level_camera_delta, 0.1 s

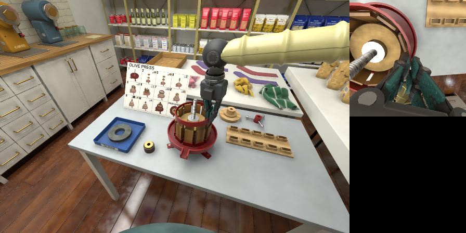R 147 368 447, 8 99 -7, 81 -10 -58, 7. Head 11 40. Camera 1352, 0 64 77, 100 0 0

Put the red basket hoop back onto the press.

R499504500500500501493 E501500
